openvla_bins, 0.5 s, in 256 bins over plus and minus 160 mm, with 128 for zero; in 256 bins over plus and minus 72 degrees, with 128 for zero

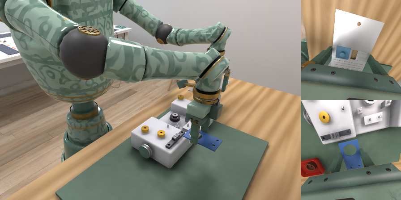R 144 100 613, -1 86 51, 63 -39 67, 53. L 254 -65 891, -1 86 50, 78 32 -54, 106. Base. Camera 513, 0 -86 -51

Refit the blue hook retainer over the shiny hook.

104 86 196 128 128 128 96 128 128 128 128 128 128 220 128 128 128
